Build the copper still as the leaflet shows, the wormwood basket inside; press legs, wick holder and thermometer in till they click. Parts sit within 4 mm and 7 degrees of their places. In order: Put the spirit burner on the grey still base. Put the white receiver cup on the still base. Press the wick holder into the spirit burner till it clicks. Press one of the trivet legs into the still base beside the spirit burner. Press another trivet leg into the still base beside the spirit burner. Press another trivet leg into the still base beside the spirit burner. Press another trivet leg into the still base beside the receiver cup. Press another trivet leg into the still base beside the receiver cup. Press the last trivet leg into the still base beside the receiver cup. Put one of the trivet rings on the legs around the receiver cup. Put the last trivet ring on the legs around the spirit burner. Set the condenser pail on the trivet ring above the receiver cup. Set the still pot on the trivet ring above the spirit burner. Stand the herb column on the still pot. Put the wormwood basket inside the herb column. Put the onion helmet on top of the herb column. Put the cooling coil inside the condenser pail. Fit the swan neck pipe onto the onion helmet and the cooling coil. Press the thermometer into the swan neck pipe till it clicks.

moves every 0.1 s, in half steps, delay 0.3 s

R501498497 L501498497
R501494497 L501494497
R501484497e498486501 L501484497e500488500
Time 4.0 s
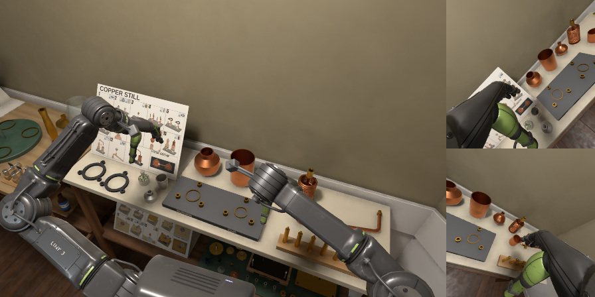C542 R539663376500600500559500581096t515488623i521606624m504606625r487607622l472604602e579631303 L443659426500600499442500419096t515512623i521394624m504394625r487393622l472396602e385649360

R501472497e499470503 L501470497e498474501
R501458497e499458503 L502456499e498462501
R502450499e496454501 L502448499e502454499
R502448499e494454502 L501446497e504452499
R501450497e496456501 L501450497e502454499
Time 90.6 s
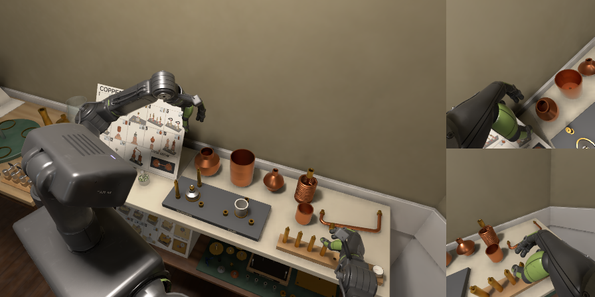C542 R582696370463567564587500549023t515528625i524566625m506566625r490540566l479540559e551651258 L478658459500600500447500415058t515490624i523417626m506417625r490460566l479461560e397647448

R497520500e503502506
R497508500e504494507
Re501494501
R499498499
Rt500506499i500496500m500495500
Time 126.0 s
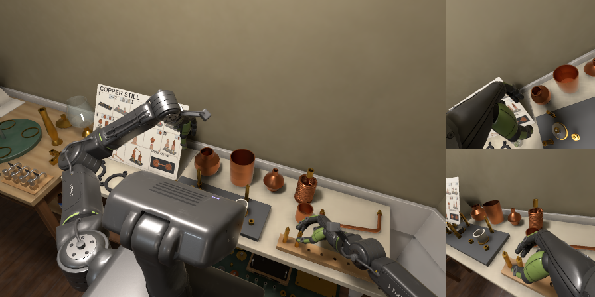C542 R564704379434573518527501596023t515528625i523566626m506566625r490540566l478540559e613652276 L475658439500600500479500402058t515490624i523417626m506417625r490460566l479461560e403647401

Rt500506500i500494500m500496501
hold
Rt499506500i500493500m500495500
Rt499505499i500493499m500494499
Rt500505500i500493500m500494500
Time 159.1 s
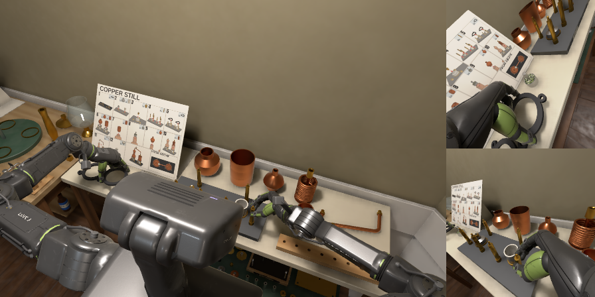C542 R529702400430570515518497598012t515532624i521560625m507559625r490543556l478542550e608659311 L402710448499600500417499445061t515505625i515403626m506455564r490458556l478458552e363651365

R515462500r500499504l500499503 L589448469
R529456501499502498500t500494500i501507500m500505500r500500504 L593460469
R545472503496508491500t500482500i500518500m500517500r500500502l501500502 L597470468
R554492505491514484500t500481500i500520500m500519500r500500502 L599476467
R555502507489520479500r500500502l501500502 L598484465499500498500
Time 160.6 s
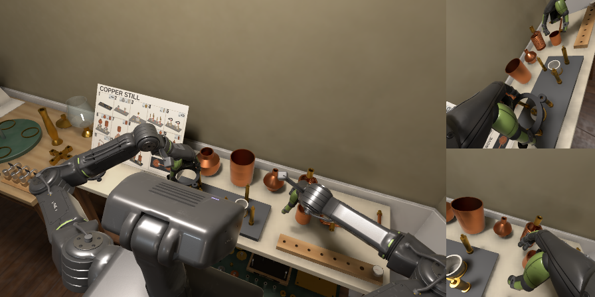C542 R560698404470594516553503585064t514507624i523587625m507586625r490540566l479539559e608644314 L475686425499600500416499445061t515505625i515403626m506455564r490458556l478458552e384661388

R550518505495510489500 L598494465e592502537
R536518502498504494500 L595498467e589498530
R520516500 L589502469
L575506473
L561512479
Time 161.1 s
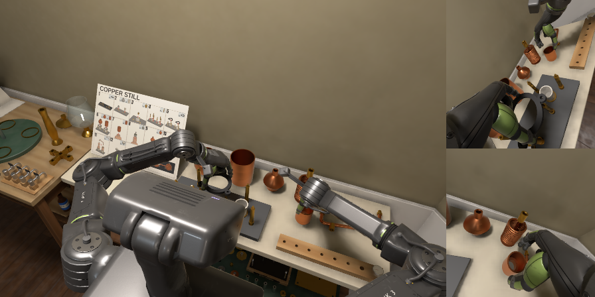C542 R574703407488599510565500576064t514507624i523587625m507586625r490540566l479539559e606643318 L505685415499600500416499445061t515505625i515403626m506455564r490458556l478458552e413663402

L539514486
L522516491
L508512494
L501506497
R499498498
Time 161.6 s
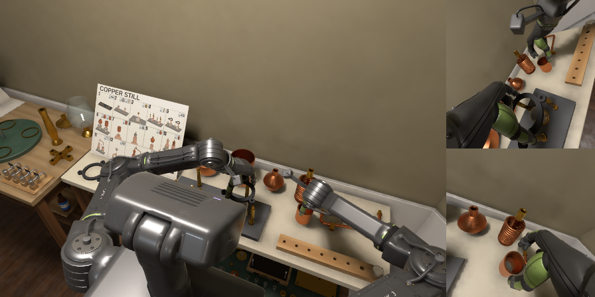C542 R575704407488599510565500576064t514507624i523587625m507586625r490540566l479539559e606644318 L520689411499600500416499445061t515505625i515403626m506455564r490458556l478458552e427665404

hold
hold
hold
hold
Lt500481502i500522502m500500499r499499499l500500499
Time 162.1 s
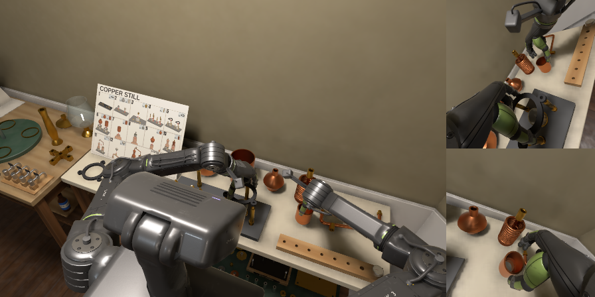C542 R575704407488599510565500576064t514507624i523587625m507586625r490540566l479539559e606644318 L520690410499600500416499445061t515505625i515403626m506455564r490458556l478458552e427666404

L497498497
R496496500 L495498498
L495498498
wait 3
L500500500502500499500
L501504502504502498500
L500506500
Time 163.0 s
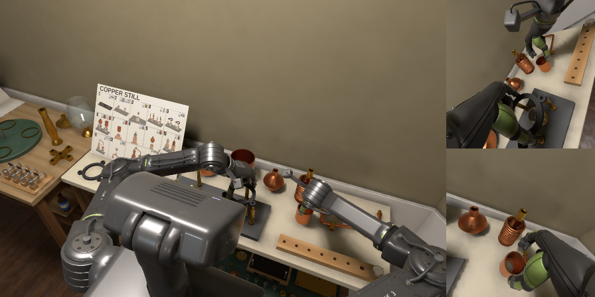C542 R575704407488599510565500576064t514507624i523587625m507586625r490540566l479539559e606644319 L520690410499600500416499445061t515506624i515404626m506455563r489457556l478458551e426666404

L500506500502500499500
L501506497
L499506498
L499508498
L497508499
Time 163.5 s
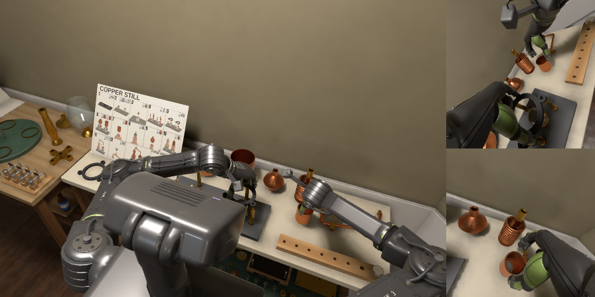C542 R575704407488599510565500576064t514507624i523587625m507586625r490540566l479539559e606644319 L520692411500600502416501446061t515506624i515404626m506455563r489457556l478458551e426667404

L497506499
L497506499
L499506498
L499506498
hold
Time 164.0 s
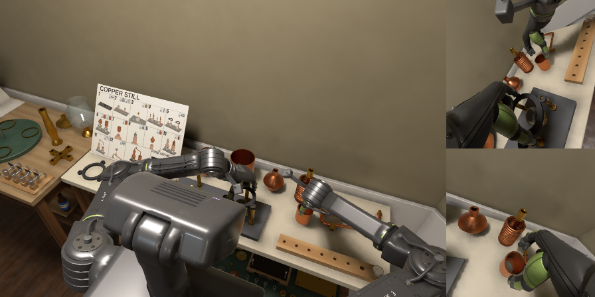C542 R575704407488599510565500576064t514507624i523587625m507586625r490540566l479539559e606644319 L520695411500600502416501446061t515506624i515404626m506455563r489457556l478458551e426669403

L499496498
hold
L497498499
hold
hold
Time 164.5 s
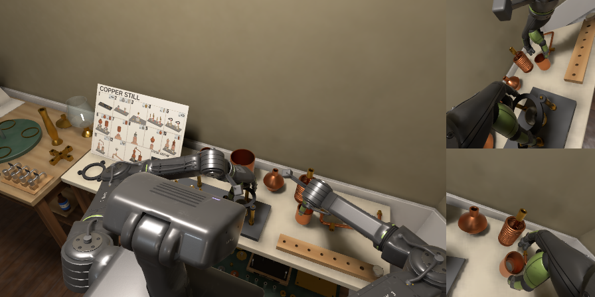C542 R575704407488599510565500576064t514507624i523587625m507586625r490540566l479539559e606644319 L520696411500600502416501446062t515507624i514405626m506455563r489457556l478458551e426669403

Lt499480502i502520502
hold
Lt500491502i501509502
Lt500501500i499500500
Lt500503500i499498500
Lt500504499i499497499
Lt500504499i500494498m500501503r500502502l501501502
Li500494498m500501507r500501504l500501503
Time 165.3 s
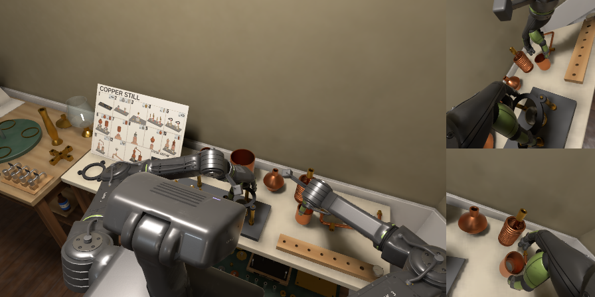C542 R575704407488599510565500576064t514507624i523587625m507586625r490540566l479539559e606644319 L520696411500600502416501446063t515507624i515403626m506455563r489457556l478458551e426669403

Li501495499m500502507r501503504l501502506
Lm500500506r500501506
Lm500500504r500501503l500500503
Lm500499503r500500502l500500502
L499490498i500498499m500500502r500500502
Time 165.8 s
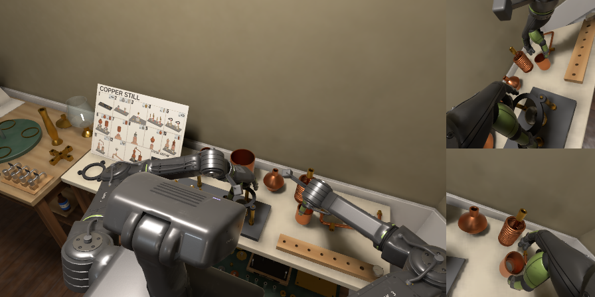C542 R575704407488599510565500576064t514507624i523587625m507586625r490540566l479539559e606644319 L520696411500600502416501446072t515513623i515395624m506457570r490460560l478460555e426669403

L498478496l501501502
L487460501r500500502l501500501
L473440507r500500502l501500501
L447440518500498500500
L420454527500492500500
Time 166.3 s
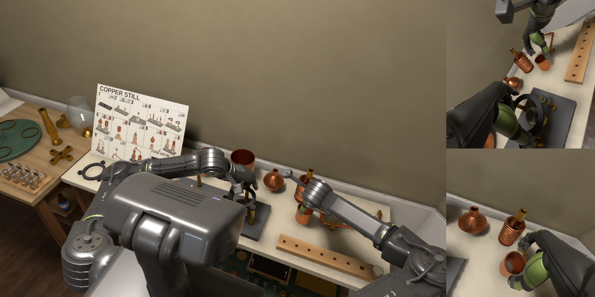C542 R575704407488599510565500576064t514507624i523587625m507586625r490540566l479539559e606644319 L520694411500600502416501446071t515513623i515398625m506457574r490460564l478461559e426668403

L405476531500486500500
L399492534500478500500
L399506534498474501500
L401512533498474501500
L403516532500474500500e418492461
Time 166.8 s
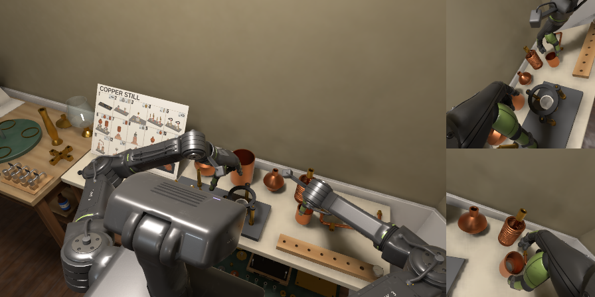C542 R575704407488599510565500576064t514507624i523587625m507586625r490540566l479539559e606644318 L502682418500600502420501439070t515513623i515398625m506457574r490460566l479461560e408663401

L403518532501474502500
L403520532501474502500
L403520532500474500500
L403520532500474500500
L403520532500474500500
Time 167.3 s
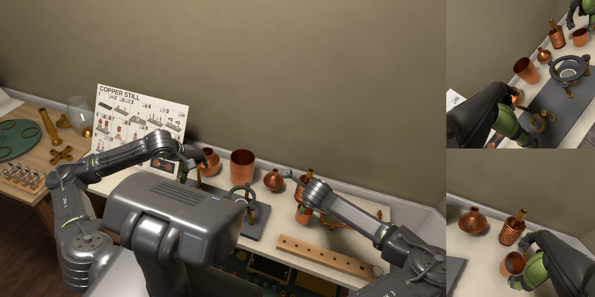C542 R574704407488599510565500576064t514507624i523587625m507586625r490540566l479539559e606644319 L478686426499600501436501423070t515513623i515398625m506457574r490460566l479461560e390662392

L403520532500474500500
L403520532500474500500
L405520531500474500500
L405520533500474500500
L405520531501474502500
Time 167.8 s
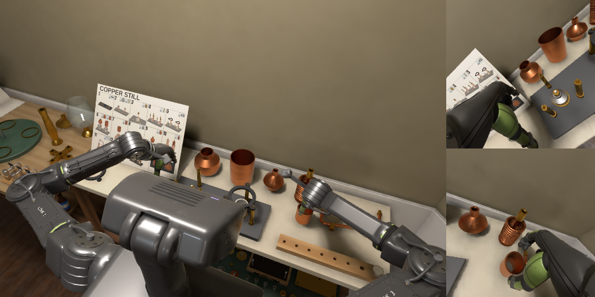C542 R574704407488599510565500576064t514507624i523587625m507586625r490540566l479539559e606644319 L451692436500600501457501410070t515513623i515398625m506457574r490460566l479461560e373658378

L405518531501474502500
L405518531500474500500
L405520531500474500500
L405520531500474500500
L405520531501474502500
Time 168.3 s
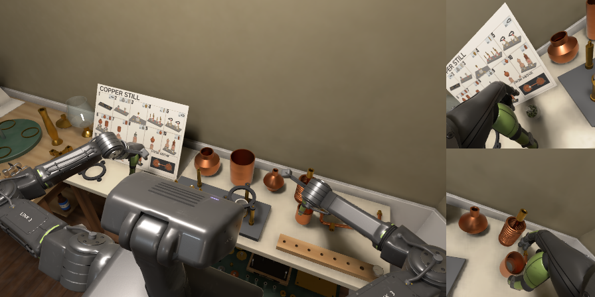C542 R574704407488599510565500576064t514507624i523587625m507586625r490540566l479539559e606644319 L422699446499600500482500402070t515513623i515398625m506457574r490460566l479461560e364651366

L405520531501474502500
L405522531500474500500
L407526531500474500500
L410530529501478502500
L418532528503484501500
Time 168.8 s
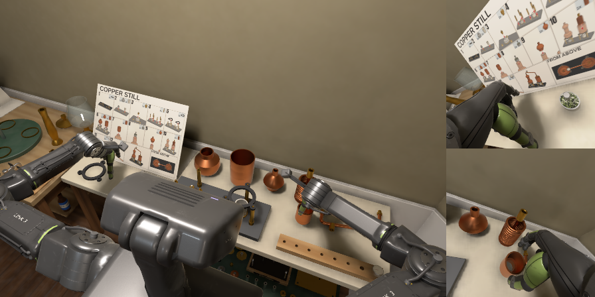C542 R574704407488599510565500576064t514507624i523587625m507586625r490540566l479539559e605644319 L399705454499600500504500400070t515513623i515398625m506457574r490460566l479461560e362649363

L429536523
L451532516
L475524508
L494516500
hold
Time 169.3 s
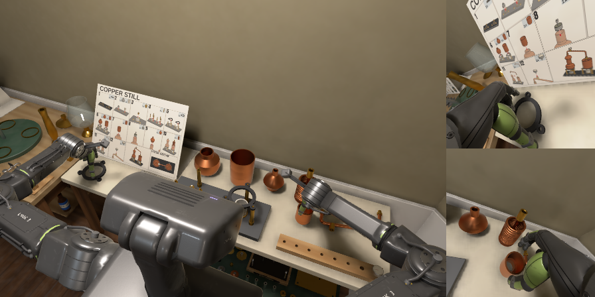C542 R574704407488599510565500576064t514507624i523587625m507586625r490540566l479539559e606644319 L375714463500600499521499402070t515513623i515398625m506457574r490460566l479461560e363652365

hold
hold
hold
hold
hold
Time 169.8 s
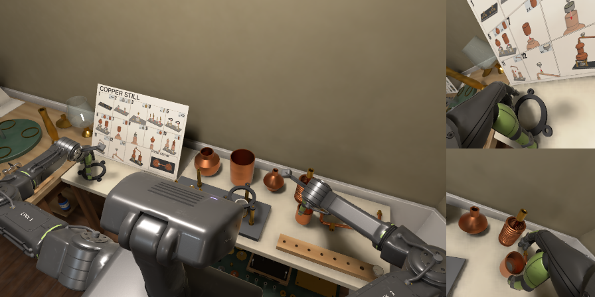C542 R574704407488599510565500576064t514507624i523587625m507586625r490540566l479539559e606644319 L372718464499600500521500402070t515513623i515398625m506457574r490460566l479461560e364653366

L503494497
L506494498
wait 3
L501498497
L503500497
L503504497
L504506498
L504506498
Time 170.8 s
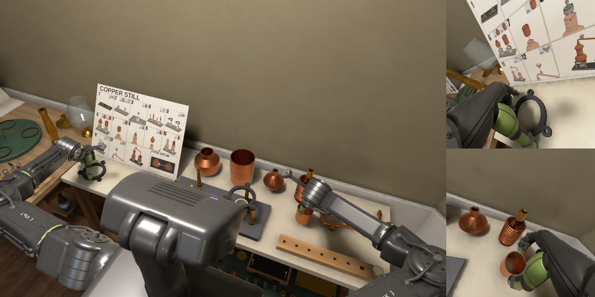C542 R574704407488599510565500576064t514507624i523587625m507586625r490540566l479539559e606644319 L372718464499600500521500402070t515513623i515398625m506457574r490460566l479461560e364653366

L503508497
L501508497
L501508497498500501500
L501506497
L501506497
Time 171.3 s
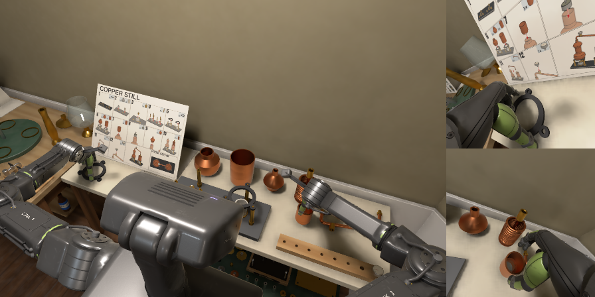C542 R574704407488599510565500576064t514507624i523587625m507586625r490540566l479539559e606644319 L373720464499600500521500402070t515513623i515398625m506457574r490460566l479461560e364654366

L501506497
L501506497
L500508496i500495498
L501496497t500499500i500495498
Li500494498
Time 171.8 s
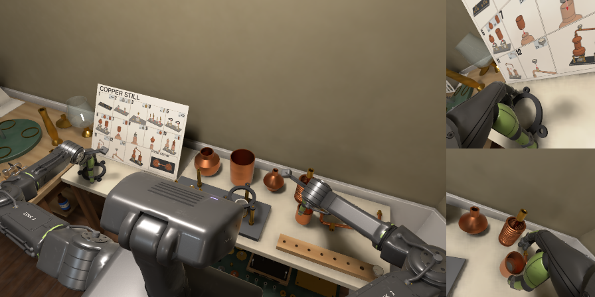C542 R574704407488599510565500576064t514507624i523587625m507586625r490540566l479539559e606644319 L373723464499600499521499402070t515513623i515398625m506457574r490460566l479461560e365655367

hold
L501498497
hold
Li500501500
Lt500492502i500506502
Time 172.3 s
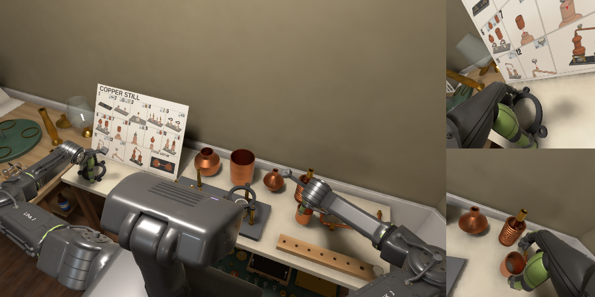C542 R574704407488599510565500576064t514507624i523587625m507586625r490540566l479539559e605644319 L373723464499600499521499402072t515512623i515393623m506457574r490460566l479461560e365655367

Lt500490502i500506502
Lt500491501i500511502
Lt500494500
Lt500500501i500505500
Lt500492502i500508502m500500499
Lt500483502i500516503m500500497r500500497l500500497
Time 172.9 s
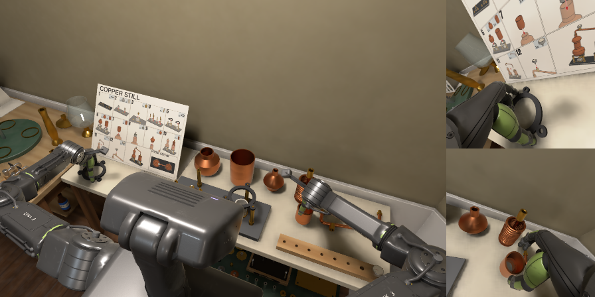C542 R574704407488599510565500576064t514507624i523587625m507586625r490540566l479539559e606644319 L373723464499600499521499402062t515505624i515399625m506457574r490460566l479461560e365655367

Lt501475501i501522503
Lt501477501i501522503m500500497r500500497
Lm500500497r500500497l501499498
Li501523502m500500497l501499498
Lm500500497r500500497l501499498
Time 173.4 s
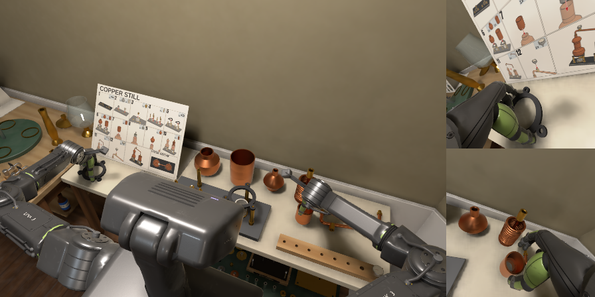C542 R574704407488599510565500576064t514507624i523587625m507586625r490540566l479539559e606644319 L373722464499600499521499402059t515503625i515401625m506457572r490460563l479461557e365655367

Li501522502m500500497r500500497l500500498
hold
Lm500500497r500499498l500500498
hold
hold
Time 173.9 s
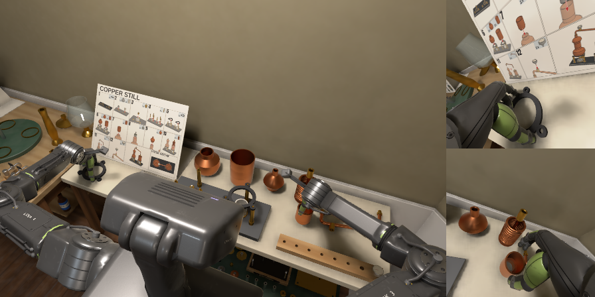C542 R574704407488599510565500576064t514507624i523587625m507586625r490540566l479539559e605644319 L373722464499600499521500402059t515503625i515402626m506456567r490460559l479460554e365655367

Lm500499499r500499499l500499499
hold
L501498497
Lm500499499r499499499l500499499
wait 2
L505484496
L512470493
L538454486
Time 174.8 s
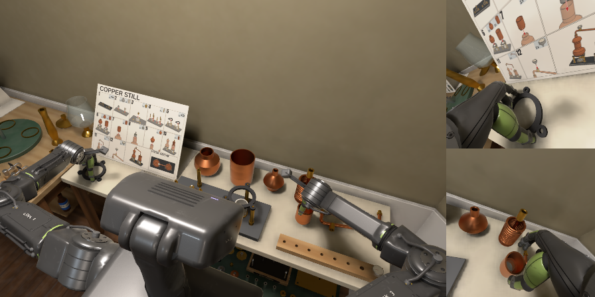C542 R574704407488599510565500576064t514507624i523587625m507586625r490540566l479539559e606644319 L373722464499600499521499402060t515503625i515402626m506455563r490458556l478458551e365655367

L564446477
L583444470
L592448466
L596454466
L598456465
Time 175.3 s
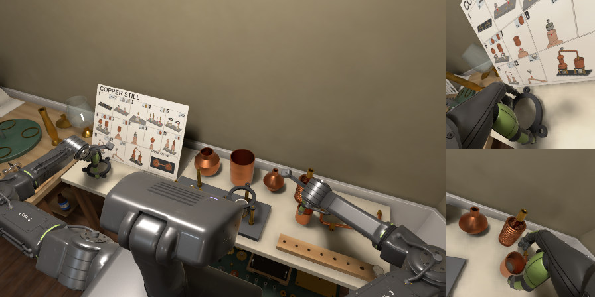C542 R574704407488599510565500576064t514507624i523587625m507586625r490540566l479539559e606644318 L383714461499600499521499402060t515503625i515402626m506455563r490458556l478458551e364652365

L600458464
L601460466500502500500
L601460466
L600460464
L600460464
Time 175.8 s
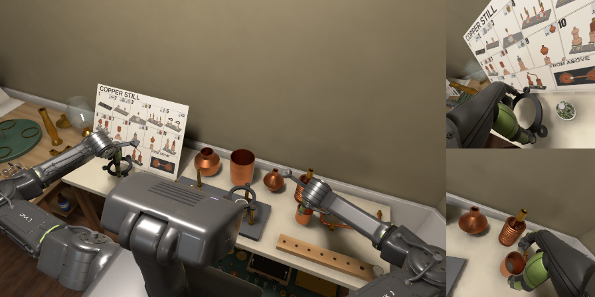C542 R574704407488599510565500576064t514507624i523587625m507586625r490540566l479539559e606644319 L409702452499600500521500402060t515503625i515402626m506455563r490458556l478458551e365652367

L598460465e549526555
L600462464e560520561
L600464464
L600466464
L602468464
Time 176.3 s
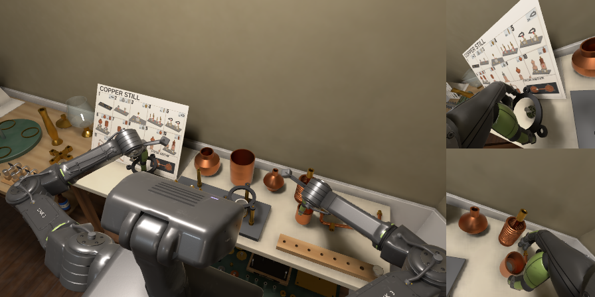C542 R574704407488599510565500576064t514507624i523587625m507586625r490540566l479539559e605644319 L438691442499600500520500402060t515503625i515402626m506455563r490458556l478458551e377661382

L600474464e580490555
L595482467e572466548
L581494470e561462537
L567508474497500499500e550470527
L542520482e528480514
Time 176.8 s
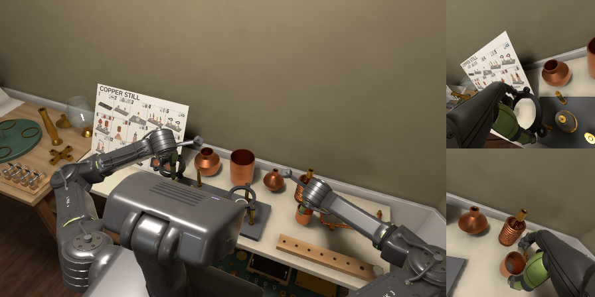C542 R574704407488599510565500576064t514507624i523587625m507586625r490540566l479539559e606644319 L463685434499600500520500402060t515503625i515402626m506455563r490458556l478458551e395663395

L522524491e511486506
L507518495e501490502
L501508497e496492500
Le500496500
hold
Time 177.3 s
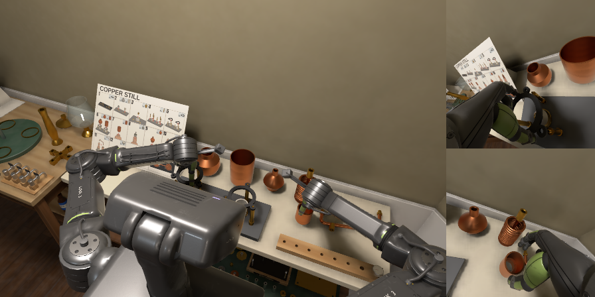C542 R575704407488599510565500576064t514507624i523587625m507586625r490540566l479539559e606644319 L476689429499600499520499402060t515503625i515402626m506455563r490458556l478458551e405656401

hold
hold
hold
hold
hold
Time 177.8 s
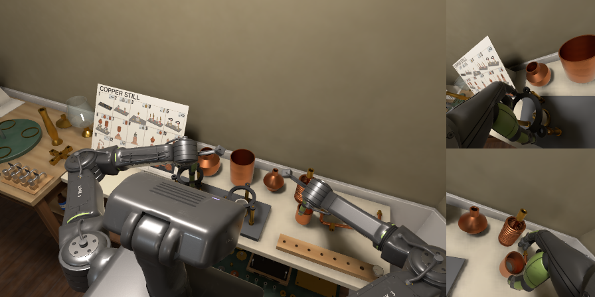C542 R575704407488599510565500576064t514507624i523587625m507586625r490540566l479539559e606644319 L476690429499600499520499402060t515503625i515402626m506455563r490458556l478458551e405654401

L497498499
L497500497
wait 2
L499496498
hold
L501498497
L504500498502502504500
L507502497
L507504497502502504500e510492504
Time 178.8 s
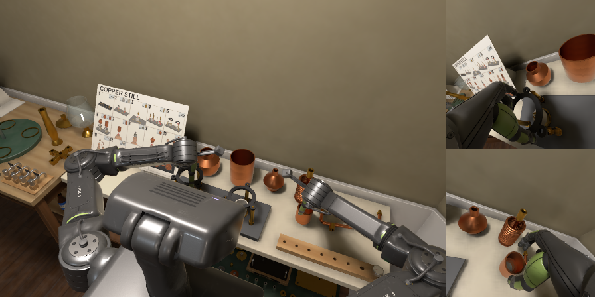C542 R575704407488599510565500576064t514507624i523587625m507586625r490540566l479539559e606644319 L475690429499600499520499402060t515503625i515402626m506455563r490458556l478458551e405655401

L505506496e508486503
L501506497e503490501
L499506498e500496500
L497506499e500496500
L499508498
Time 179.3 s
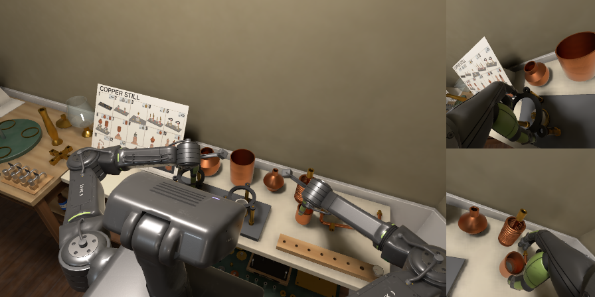C542 R575704407488599510565500576064t514507624i523587625m507586625r490540566l479539559e606644319 L477692429496600500519501402060t515503625i515402626m506455563r490458556l478458551e406653402

L499508498
L499506498
L499506498
L499504498
hold
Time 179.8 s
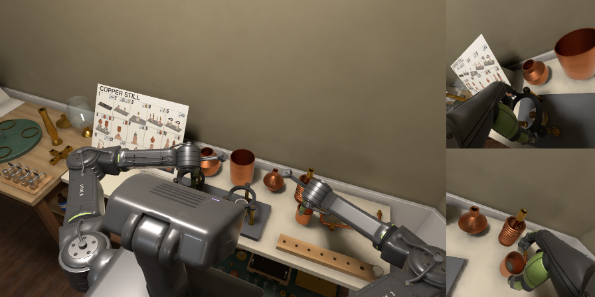C542 R574704407488599510565500576064t514507624i523587625m507586625r490540566l479539559e606644319 L477695429496600500519501402060t515503625i515402626m506455563r490458556l478458551e406653401

hold
L499502498t501489501i500511502
Lt500501500i500501500
Lt500502500i500498500
Lt500504500i500496500
Lt500506499i500495499m500501503r500501502l500501501
Lt500505499i500496499m500501506r501503503l501502505
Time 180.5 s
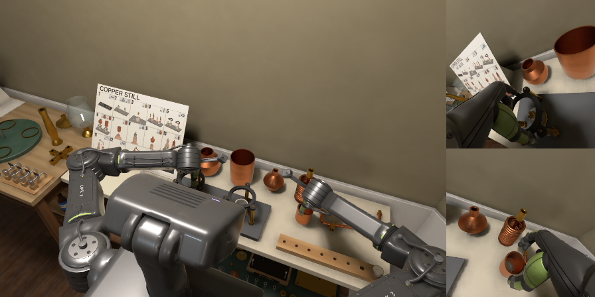C542 R575704407488599510565500576064t514507624i523587625m507586625r490540566l479539559e606644319 L477696429496600500519501402063t515505624i515400625m506455563r490458556l478458551e406654401

Lr500501506l500501503
Lm500500506r500501504l501502505
L499490498m500500505r500500503l501501504
L499480498m500501505r500500502
L508464503r500500502l500500502
